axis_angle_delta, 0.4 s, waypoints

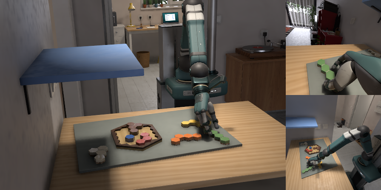R 657 -99 39, 33 34 -88, 71 -70 0, 28, tips 15 17 125, 15 76 125, 6 43 74. Base. Camera 1664 -515 531, -94 15 -31, 17 98 -4

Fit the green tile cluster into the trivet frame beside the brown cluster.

position: -0.1 0.0 -1.1; rotation: -0.91 -0.37 -0.20 0.5; gripper: 1.8; thumb: 0.0 0.6 0.0; index: 0.0 -0.9 0.0; middle: 0.0 0.0 -0.1
base: 0.0 0.0 0.0
